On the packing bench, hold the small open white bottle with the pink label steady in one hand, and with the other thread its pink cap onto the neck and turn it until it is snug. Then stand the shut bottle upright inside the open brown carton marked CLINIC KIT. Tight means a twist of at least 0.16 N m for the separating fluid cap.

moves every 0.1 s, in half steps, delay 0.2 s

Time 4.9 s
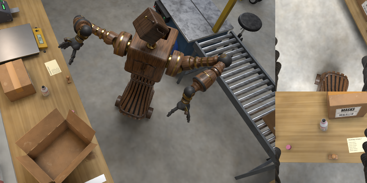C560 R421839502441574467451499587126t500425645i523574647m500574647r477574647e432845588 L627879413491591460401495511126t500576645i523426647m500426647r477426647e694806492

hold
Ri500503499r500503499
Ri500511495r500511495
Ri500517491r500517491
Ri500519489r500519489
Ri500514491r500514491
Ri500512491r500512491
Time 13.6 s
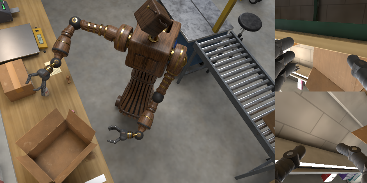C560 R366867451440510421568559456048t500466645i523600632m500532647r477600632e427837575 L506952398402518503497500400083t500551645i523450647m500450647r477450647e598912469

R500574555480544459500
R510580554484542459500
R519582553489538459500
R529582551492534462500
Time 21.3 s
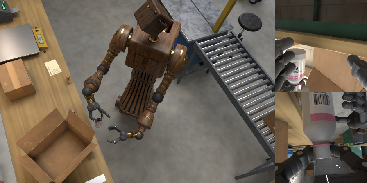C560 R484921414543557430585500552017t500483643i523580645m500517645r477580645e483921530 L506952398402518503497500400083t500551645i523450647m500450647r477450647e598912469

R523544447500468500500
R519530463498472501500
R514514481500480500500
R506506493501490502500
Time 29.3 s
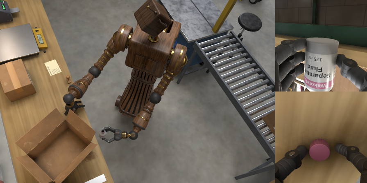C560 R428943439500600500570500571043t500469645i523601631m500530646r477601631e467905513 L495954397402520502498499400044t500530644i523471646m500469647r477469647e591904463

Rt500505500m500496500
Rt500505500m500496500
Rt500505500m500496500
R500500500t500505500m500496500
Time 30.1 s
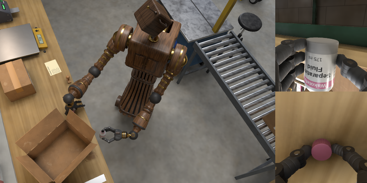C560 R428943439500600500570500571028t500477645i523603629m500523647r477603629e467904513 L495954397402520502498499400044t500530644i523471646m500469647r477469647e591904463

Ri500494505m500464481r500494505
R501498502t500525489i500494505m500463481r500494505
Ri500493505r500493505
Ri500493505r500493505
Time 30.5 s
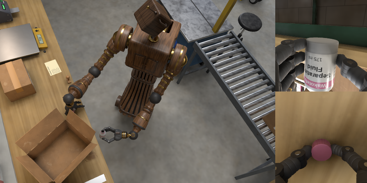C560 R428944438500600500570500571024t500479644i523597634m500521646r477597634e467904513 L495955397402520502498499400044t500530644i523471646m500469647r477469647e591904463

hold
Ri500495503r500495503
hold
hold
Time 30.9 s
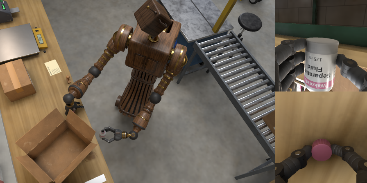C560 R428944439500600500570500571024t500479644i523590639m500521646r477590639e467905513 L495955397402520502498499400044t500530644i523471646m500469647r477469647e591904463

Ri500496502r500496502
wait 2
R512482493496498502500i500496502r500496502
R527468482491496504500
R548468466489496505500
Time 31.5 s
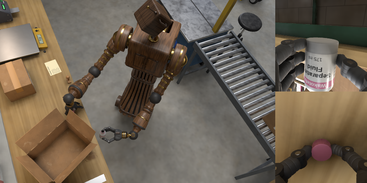C560 R428943438500600500570500572024t500479644i523583643m500521646r477583643e467905513 L495955397402520502498499400044t500530644i523471646m500469647r477469647e591904463

R569474453489494505500
R577478447489494505500i500498501r500498501
R580480448491494504500
R582480452491494504500 Lt500471490i500515496m500519495r500519495
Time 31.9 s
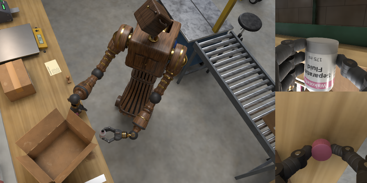C560 R438937431497600492567508574024t500479644i523581644m500521646r477581644e473907510 L495954397402520502498499400044t500530644i523471646m500469647r477469647e591904463

R580480454493494503500
R580478454495496504500
R583476455495496504500
R584476457497494503500
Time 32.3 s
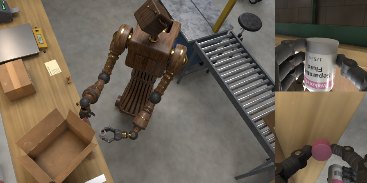C560 R458933419494599485563515576024t500479644i523579645m500521646r477579645e487909503 L495954397402520502498499400044t500530644i523471646m500469647r477469647e591904463

R582476458497494503500
R582474458499494503500
R580476459499494503500
R573480462499494503500
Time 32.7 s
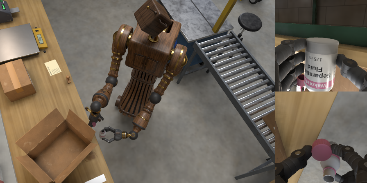C560 R476927409492598482560519578024t500479644i523579645m500521646r477579645e502906494 L495955397402520502498499400044t500530644i523471646m500469647r477469647e591904463

R564488466
R546496476500496500500
R527502486
R513504494500498500500
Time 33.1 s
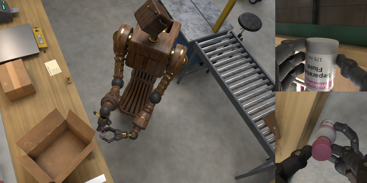C560 R491924400491598482556520580024t500479644i523579645m500521646r477579645e515901488 L495955397402520502498499400044t500530644i523471646m500469647r477469647e591904463

hold
hold
hold
R499502503
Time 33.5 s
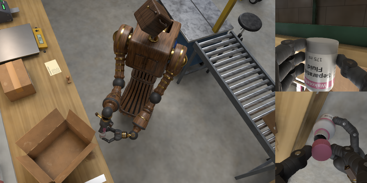C560 R494925399492598482555519581024t500479644i523579645m500521646r477579645e517900487 L495955397402520502498499400044t500530644i523471646m500469647r477469647e591904463

R496506502
R496510502
R496510502
R496510502502500499500
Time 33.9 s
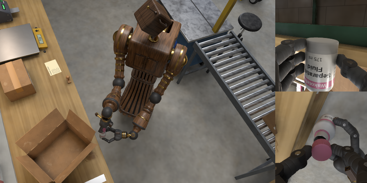C560 R493926399492598482555519581024t500479644i523579645m500521646r477579645e517900487 L495955397402520502498499400044t500530644i523471646m500469647r477469647e591904463

R496508502
R498506501
R500506500
R499504498
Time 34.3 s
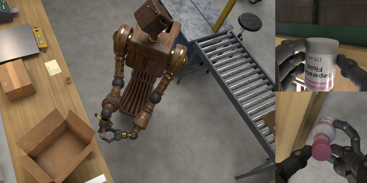C560 R493928399492598483555518581024t500479644i523579645m500521646r477579645e516900487 L495955397402520502498499400044t500530644i523471646m500469647r477469647e591904463

R497502497
R496500495504500498500
R498498496510500493500
R498498496513500490500
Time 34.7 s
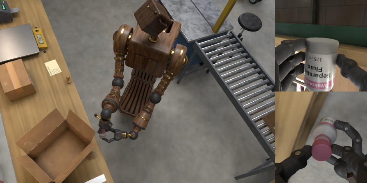C560 R492929399492598483555519581024t500479644i523579645m500521646r477579645e515900487 L495955397402520502498499400044t500530644i523471646m500469647r477469647e591904463

R496500495517500488500
R496502495519500488500
R499502498513500490500
R501506502
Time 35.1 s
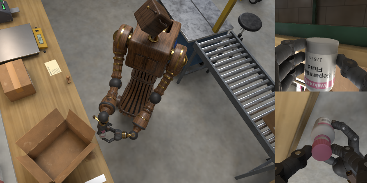C560 R491929398500600495556504583024t500479644i523579645m500521646r477579645e510895482 L495955397402520502498499400044t500531644i523471646m500469647r477470647e591904463

R501508502501500502500
R503508503499500507500
R505506502499500507500
hold
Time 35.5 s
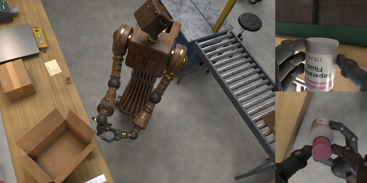C560 R491931398502600499556499583024t500479644i523579645m500521646r477579645e508891480 L495955397402520502498499400044t500531644i523471646m500469647r477469647e591904463

R501500502
hold
hold
R501500502500514500500
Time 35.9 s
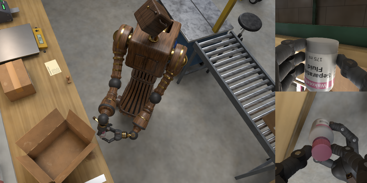C560 R492932398499600499556501583024t500479644i523579645m500521646r477579645e509892481 L495955397402520502498499400044t500531644i523471646m500469647r477469647e591904463

R501502502500540500500
R501502502498560501500
R500502500498568501500
R500502500499570498500
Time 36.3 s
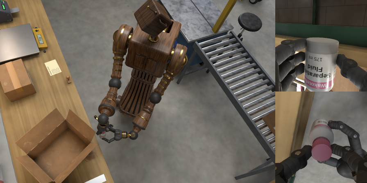C560 R492932398499600499572501570024t500479644i523579645m500521646r477579645e509892481 L495955397402520502498499400044t500531644i523471646m500469647r477469647e591904463

R501502502499570498500
R501502502500570500500
R501502502500570500500
R500502500498570501500
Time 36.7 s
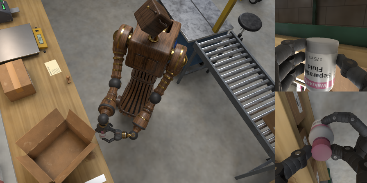C560 R492932398499600499597501524024t500479644i523579645m500521646r477579645e509892481 L495955397402520502498499400044t500531644i523471646m500469647r477470647e591904462

R500502500497568499500
R501502502499568498500
R501502502500570500500
R501502502500570500500
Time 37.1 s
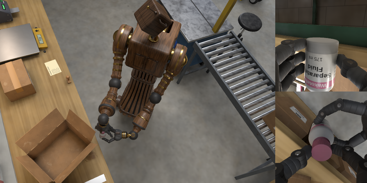C560 R492932398499600499596501472024t500479644i523579645m500521646r477579645e509892481 L495955397402520502498499400044t500531644i523471646m500469647r477470647e591904462

R500502500497570499500
R500502500497570499500
R501502502500570500500
R501504502500570500500
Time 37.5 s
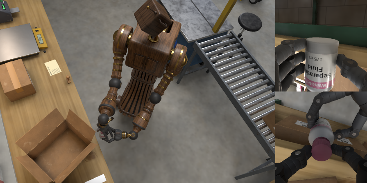C560 R492932398499600499573500432024t500479644i523579645m500521646r477579645e509892481 L495955397402520502498499400044t500531644i523471646m500469647r477470647e591904462

R501504502499568498500
R501502502499568498500 L502498499500500500500
R499502503500570500500
R500502500500570500500
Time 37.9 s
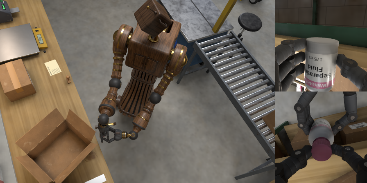C560 R492932398499600499529499404024t500479644i523579645m500521646r477579645e509892481 L495955397402520502498499400044t500531644i523471646m500469647r477470647e591904462

R501502502499570498500
R501502502497570499500
R499504503500570500500
R501504502500570500500
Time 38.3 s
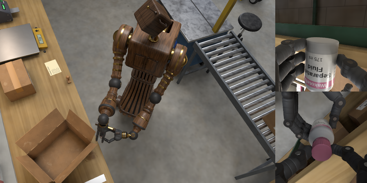C560 R492932398499600499470498405024t500479644i523579645m500521646r477579645e509892481 L495955397402521502497499400044t500531644i523471646m500469647r477470647e591904462

R501502502499570498500 L500496500
R501502502499568498500
R499502503500568500500
R501502502500570500500
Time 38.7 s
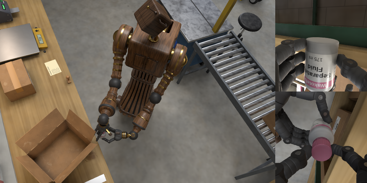C560 R492932398499600499426498433024t500479644i523579645m500521646r477579645e510892481 L495955397402521502497499400044t500531644i523471646m500469647r477470647e591904462

R501502502499570498500
R501502502499570498500
R501504502500570500500
R501502502500570500500
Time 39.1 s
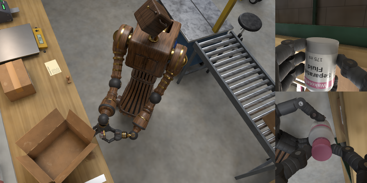C560 R492932398499600499402499479024t500479644i523579645m500521646r477579645e509892481 L495955397402521502497499400044t500531644i523471646m500469647r477469647e591904462

R501502502499568498500
R499502503499562498500
R499504503500556500500 Li500514497m500519494r500519494
R501504502500552500500
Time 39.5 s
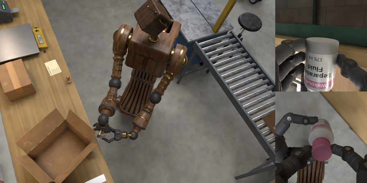C560 R492932398499600499405499530024t500479644i523579645m500521646r477579645e509892481 L495955397402521502497499400044t500531644i523471646m500469647r477470647e591904462

R501502502499552498500
R502502504499554498500
R502502504500552500500
R501504502500538500500
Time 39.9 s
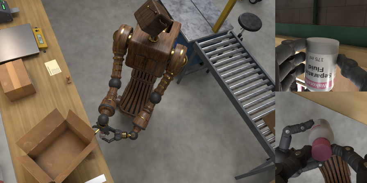C560 R492932398499600499421500561024t500479644i523579645m500521646r477579645e509892481 L495955397402521503497499400044t500531645i523472646m500470646r477470646e590904462

R501504502500526500500
R501498502500496500500 L500498500500500500500t500468489i500511499m500516496r500516496
hold
hold
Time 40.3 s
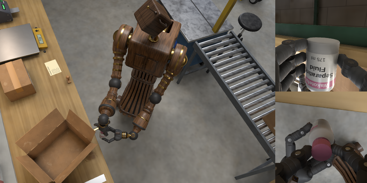C560 R492932398499600499439500580024t500479644i523579645m500521646r477579645e509892481 L495955398402521504495498400044t500533645i523473645m500471645r477471645e590903462

hold
hold
Rt500518493m500471487
Rt500506498m500489497 L500500500
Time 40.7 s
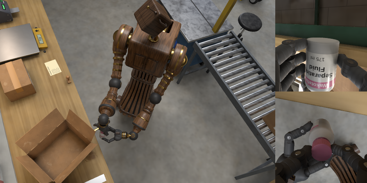C560 R492932398499600499435500576024t500479644i523579645m500521646r477579645e510892481 L495954398402521505495498400044t500532645i523472646m500470646r477471646e590902461

Rt500499500m500501500
Rt500498500m500502500
Rt500498500m500503500
Rt500497500m500504500 Lt500469488i500513497
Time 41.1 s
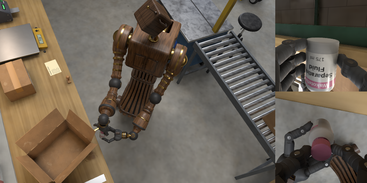C560 R492932398499600499435500576027t500477645i523579645m500522646r477579645e510892481 L495955398402521504495498400044t500532645i523472647m500470646r477471646e590903461

Rt500492500i500511494m500507500r500511494
Rt500491500i500517490r500514492
Rt500494500i500517489r500514492
Ri500513490r500512492
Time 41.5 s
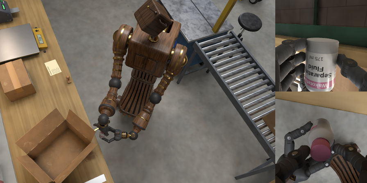C560 R492932398499600499436500577037t500472645i523584643m500527646r477584643e510892481 L495955398402521504496498400044t500531645i523471647m500470646r477470646e590903462

R500498500500494500500t500498500i500508493m500502500r500509493
R500498500500458500500i500508493
R500498500501418502500i500508493
R501500502501400502500r500504496
